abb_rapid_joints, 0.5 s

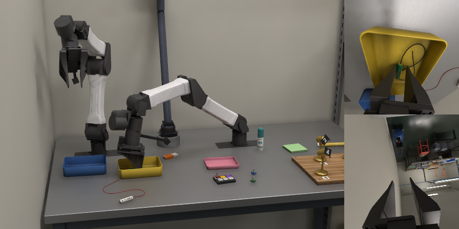R joints -23 -14 74 62 65 -18, 374 -367 375, 87 9 -48, -13 99 -4, 40. L joints 66 57 43 68 91 -28, 286 -152 19, 10 -18 -98, 99 -5 11, 25. Camera 2055 -308 776, -94 15 -29, 16 99 -1
T_ROB_R: MoveAbsJ [-22.8,-13.8,73.8,62.2,65.0,-17.7], vmax, fine, tool0;
T_ROB_R: g_MoveTo 39.9;
T_ROB_L: MoveAbsJ [66.1,56.9,43.2,68.0,90.9,-27.5], vmax, fine, tool0;
T_ROB_L: g_MoveTo 24.6;

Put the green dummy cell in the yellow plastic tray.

T_ROB_R: g_MoveTo 39.7;
T_ROB_L: MoveAbsJ [66.5,40.5,62.0,59.7,91.4,-27.4], vmax, fine, tool0;
